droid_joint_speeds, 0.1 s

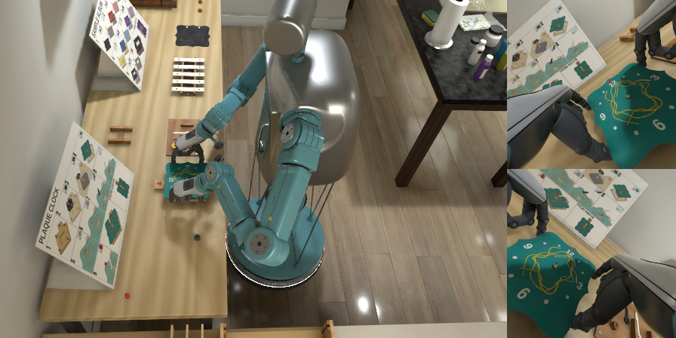R joints 31 3 -62 113 -8 -99 63, 392 47 36, 0 11 -99, 100 1 0, 50, tips 13 0 124, 14 94 125, 6 34 76. L joints 37 61 -62 136 19 -73 77, 390 206 35, 0 -11 -99, -100 -2 0, 50, tips 13 1 124, 14 -94 125, 6 -34 76. Torso joints 307. Base. Camera 313 1066 1333, -9 -60 -79, -100 4 8

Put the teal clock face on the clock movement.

[0.00, 0.01, 0.01, -0.05, 0.01, 0.07, 0.00, 0.48, 0.000, 0.000, 0.000, 0.000, 0.000, 0.000, 0.000, 0.000, 0.000, -0.04, -0.03, -0.02, -0.03, -0.07, 0.02, 0.01, 0.48, 0.000, 0.000, 0.000, 0.000, 0.000, 0.000, 0.000, 0.000, 0.000, 0.000, 0.000, 0.000, 0.00]
